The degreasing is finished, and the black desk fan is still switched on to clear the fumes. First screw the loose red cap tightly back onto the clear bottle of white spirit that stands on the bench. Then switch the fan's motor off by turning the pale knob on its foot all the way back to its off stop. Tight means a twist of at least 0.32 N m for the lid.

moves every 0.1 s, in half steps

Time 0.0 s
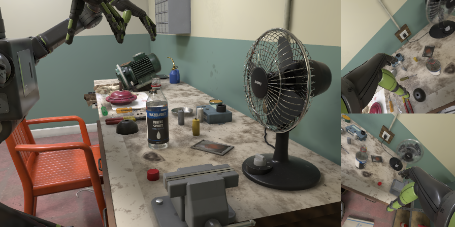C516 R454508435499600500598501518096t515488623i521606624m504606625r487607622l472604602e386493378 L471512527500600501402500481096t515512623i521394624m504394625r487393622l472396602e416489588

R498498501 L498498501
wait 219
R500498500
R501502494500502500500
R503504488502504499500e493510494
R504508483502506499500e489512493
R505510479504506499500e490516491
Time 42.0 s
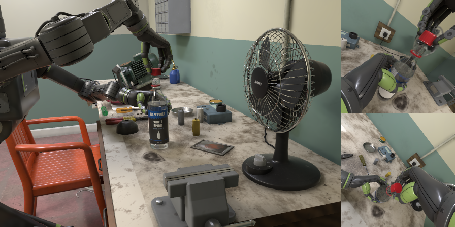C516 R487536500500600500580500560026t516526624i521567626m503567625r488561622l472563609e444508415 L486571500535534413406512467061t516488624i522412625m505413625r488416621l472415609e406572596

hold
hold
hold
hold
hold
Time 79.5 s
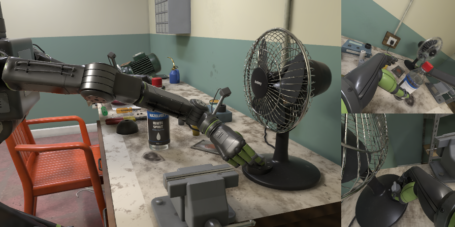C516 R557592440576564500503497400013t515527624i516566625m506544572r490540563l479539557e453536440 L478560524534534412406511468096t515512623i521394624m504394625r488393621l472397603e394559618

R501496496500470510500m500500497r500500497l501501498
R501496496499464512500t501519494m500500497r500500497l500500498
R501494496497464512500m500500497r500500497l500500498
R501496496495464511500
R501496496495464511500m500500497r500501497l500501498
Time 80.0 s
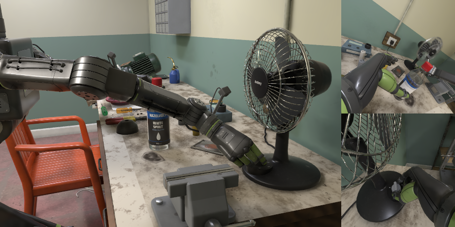C516 R557592439566572521534496406013t515527624i516567625m507544567r491540559l479539554e451530427 L478560524534534412406511468096t515512623i521394624m504394625r488393621l472397603e394559618

R501496496495464511500
R501496496495464511500m500500497l500501498
R502496499493462511500m500501498r499501499l500501499
R502496499493462511500
R500496498494466509500
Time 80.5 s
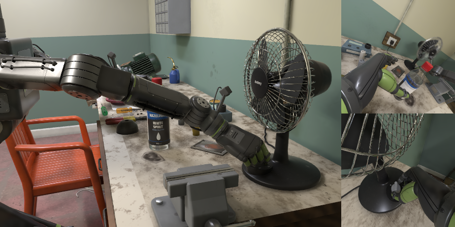C516 R557592439548580536563497423013t516527624i515566625m507545563r490541557l478541551e449529421 L478560524534534412406511468096t515512623i521394624m504394625r488393621l472397603e394559618

R500496500494472507500t500515496i502485496r500501499
R500496500495484503500t500505499i500495499r500501500
Rt500499500i500501500r500499500
Rt500497500i500503500r500499500
Rt501496500i501505500
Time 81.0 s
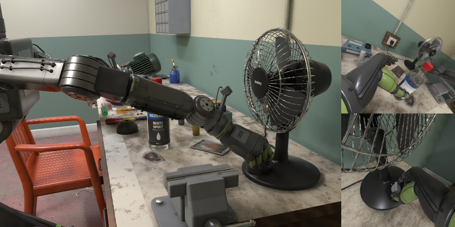C516 R558592439541582540573496432017t516524624i515568625m507545563r490541557l478541551e448529420 L478560524534534412406511468096t515512623i521394624m504394625r488393621l472397603e394559618

Rt500493500i500509500m500499505r500500503l500499501
Rt499495500i500506500m500498507r500499504l500498505
Rm500499507r500499507l500499504
R496498501500502500500m500500506
R493498502503514497500r500500504l501500502
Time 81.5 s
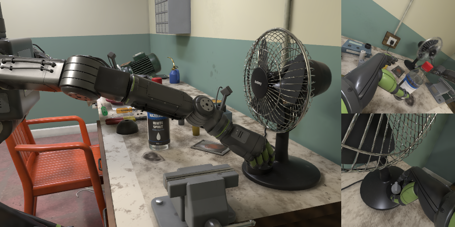C516 R558592439541582540573496431026t515518624i515575625m507543571r490540563l478540556e449529420 L478560524534534412406511468096t515512623i521394624m504394625r488393621l472397603e394559618

R493498502508528494500
R495498505508534492500m500500501r500500502l500500502
R495498505506534491500l500500502
R495498505507534489500
R495498503505536489500
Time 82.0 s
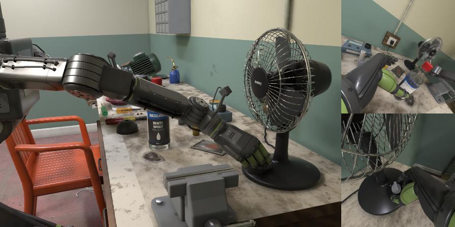C516 R557592439558576530550497413026t515518624i515575625m507543574r490540566l478539559e450529423 L478560524534534412406511468096t515512623i521394624m504394625r488393621l472397603e394559618

R493498502505536489500l500500501
R494498507505536489500
R495500505503534488500
R497500505503534488500
R497498505503536488500
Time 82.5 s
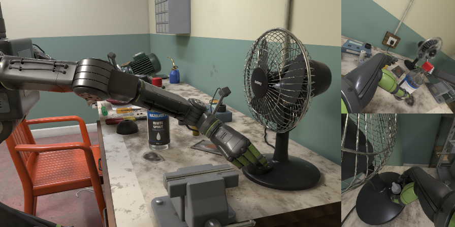C516 R557592439572568511519496402026t515518624i515575625m507543574r490540566l478539559e452533432 L478560524534534412406511468096t515512623i521394624m504394625r488393621l472397603e394559618

R495500505500534490500
R495498503500520494500
hold
hold
Rt500505500i500495500
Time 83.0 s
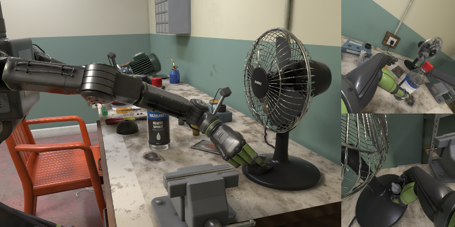C516 R557592440576565500503497400026t515518624i515575625m507543574r490540566l478539559e453536440 L478560524534534412406511468096t515512623i521394624m504394625r488393621l472397603e394559618

hold
Rt500505500i500495500
Rt500504500i500495500
Rt500504500i500495500
Rt500504500i500495500
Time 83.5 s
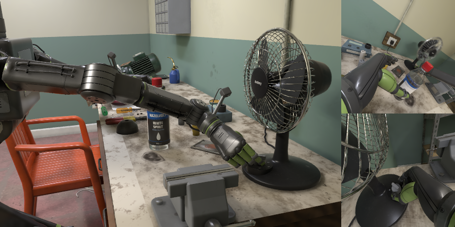C516 R557592440576565500503496400016t515525624i515568626m507543574r490540566l478539559e453536440 L478560524534534412406511468096t515512623i521394624m504394625r488393621l472397603e394559618

Rt500501500i499500500
Rt500507498i501492498r500500499l501500499
Rt501514496i502485495m500500497r500500497l501500498
Rt501519494i503479493l501500497
R498498500500498500500m500500497r500500497
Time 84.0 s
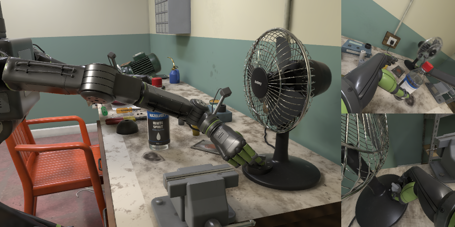C516 R557592440576565500503496400013t515527624i515566625m507543572r490540564l479539557e453536440 L478560524534534412406511468096t515512623i521394624m504394625r488393621l472397603e394559618

R498496500499486504500t501519495m500500497r500500497l500500498
R499496496500472508500m500500497r500500497l500500498
R499496496499464512500m500500497r500500497l500500498
R499496496497462512500
R501496496497462512500m500500497r500501497l500501498
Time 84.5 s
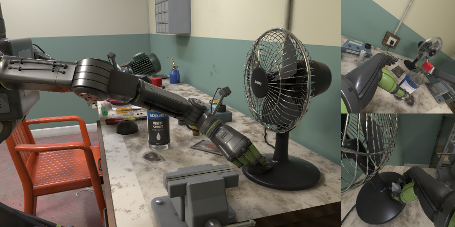C516 R557592439569570517527496404013t516527624i515566625m507543567r490540560l479540554e451531429 L478560524534534412406511468096t515512623i521394624m504394625r488393621l472397603e394559618

R501496496495464511500
R501494496495464511500t500519494m500500497l500501498
R500496498495464511500
R500496498493464511500m500501498r499501499l500501499
R500496498493464511500
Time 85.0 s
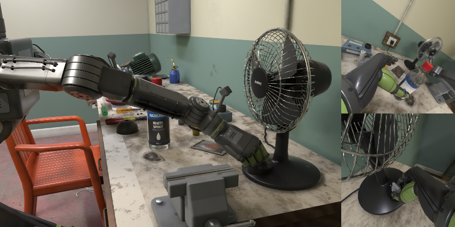C516 R557592439553578534558497418013t516527624i515566625m507544563r490541557l478541552e449529421 L478560524534534412406511468096t515512623i521394624m504394625r488393621l472397603e394559618

R500496498494466509500
R500496498492472506500m500501500r500502499l500500499
R498496500495484503500
R498496500498494501500
hold
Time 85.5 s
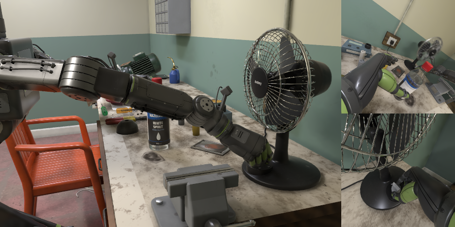C516 R558592439541582540573497432013t516527624i515566625m507545563r490543556l478542551e448529420 L478560524534534412406511468096t515512623i521394624m504394625r488393621l472397603e394559618

hold
hold
hold
hold
hold
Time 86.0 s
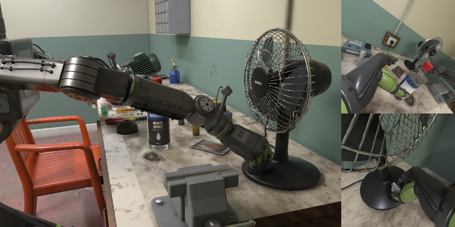C516 R558592439541582540573497432014t516527624i515566625m507545563r490543556l478542551e448529420 L478560524534534412406511468096t515512623i521394624m504394625r488393621l472397603e394559618

hold
hold
hold
R496498501
hold
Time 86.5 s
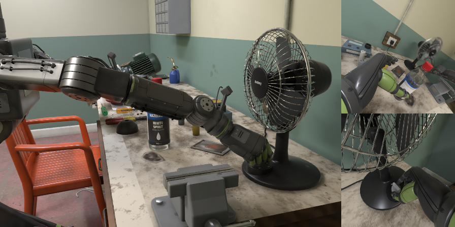C516 R558592439541582540573497432014t516527624i515566625m507545563r490543556l478542551e448529420 L478560524534534412406511468096t515512623i521394624m504394625r488393621l472397603e394559618

hold
Rt498519494
hold
hold
hold
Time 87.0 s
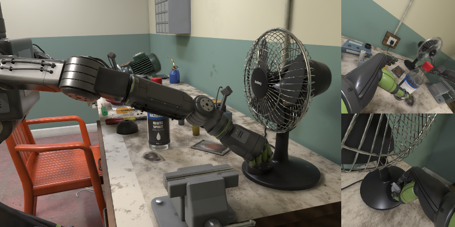C516 R558592439541582540573497432014t516527624i515566625m507545563r490543556l478542551e448529420 L478560524534534412406511468096t515512623i521394624m504394625r488393621l472397603e394559618

hold
hold
hold
hold
hold
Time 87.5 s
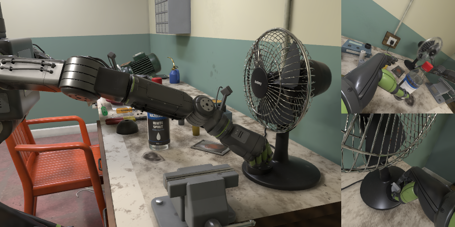C516 R558592439541582540573497432014t516527624i515566625m507545563r490543556l478542551e448529420 L478560524534534412406511468096t515512623i521394624m504394625r488393621l472397603e394559618

Rt498516495i503484495
Rt499507498i501493498
Rt500499500i500501500
Rt500497500i500503500
Rt500496500i500504500
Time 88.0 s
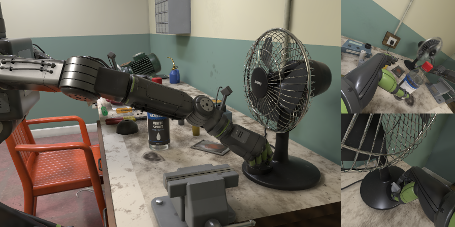C516 R558592439541582540573497432017t516525624i515568625m507545563r490543556l478542551e448529420 L478560524534534412406511468096t515512623i521394624m504394625r488393621l472397603e394559618

Rt499492500i500507500m500499504r500499504l500499503
Rt499494500m500499506
Rt499497500m499500506r500498507l501498506
R498494501t500497500i500503500m499500506l501500503
R488480497t500496500i500504500m500499505r500501503l500500503
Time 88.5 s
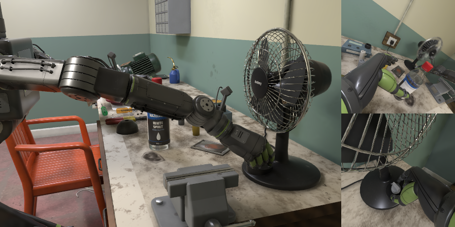C516 R558592439541582540573497432027t515518624i515575625m506544570r490541563l478540556e448529420 L478560524534534412406511468096t515512623i521394624m504394625r488393621l472397603e394559618

R477462492i500504500m500499504r500500502l500500502
R454450484r500500502
R430452483r500499502
R424460483l501500501
R429470486e451490432
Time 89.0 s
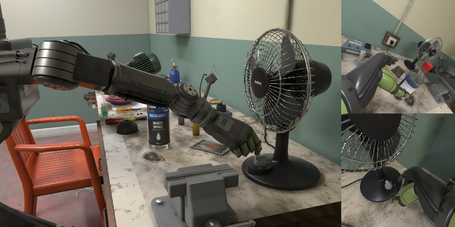C516 R545581435541582539573496432032t515514624i515579625m506543574r490541566l478540558e439519404 L478560524534534412406511468096t515512623i521394624m504394625r488393621l472397603e394559618

R445478490
R461484492l500499501
R478488497
R490494500
hold
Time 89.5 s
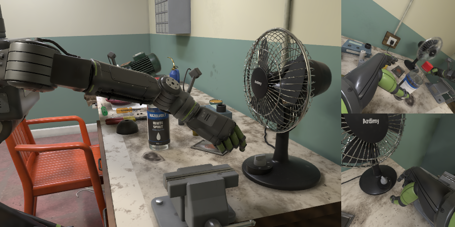C516 R536578433541582540573496432032t515514624i515579625m506543574r490540566l479539560e433519395 L478560524534534412406511468096t515512623i521394624m504394625r488393621l472397603e394559618

hold
hold
hold
hold
hold
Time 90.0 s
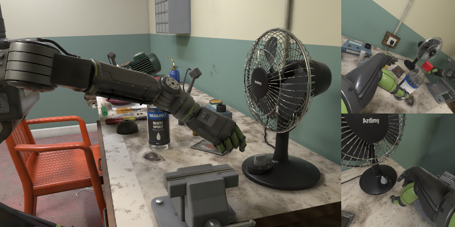C516 R536578433541582540573496432032t515514624i515579625m506543574r490540566l479539560e433519395 L478560524534534412406511468096t515512623i521394624m504394625r488393621l472397603e394559618

hold
hold
hold
hold
hold
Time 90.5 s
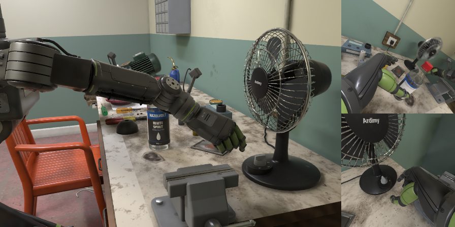C516 R536578433541582540573496432032t515514624i515579625m506543574r490540566l479539560e433519396 L478560524534534412406511468096t515512623i521394624m504394625r488393621l472397603e394559618

hold
hold
hold
hold
hold
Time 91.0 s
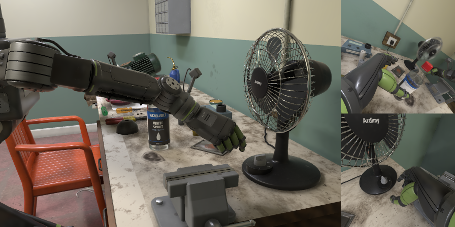C516 R536578433541582540573496432032t515514624i515579625m506543574r490540566l479539560e433519396 L478560524534534412406511468096t515512623i521394624m504394625r488393621l472397603e394559618

hold
hold
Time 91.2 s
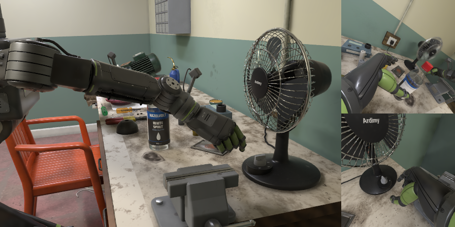C516 R536578433541582540573496432032t515514624i515579625m506543574r490540566l479539560e433519396 L478560524534534412406511468096t515512623i521394624m504394625r488393621l472397603e394559618

hold
hold
hold
hold
hold
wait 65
done
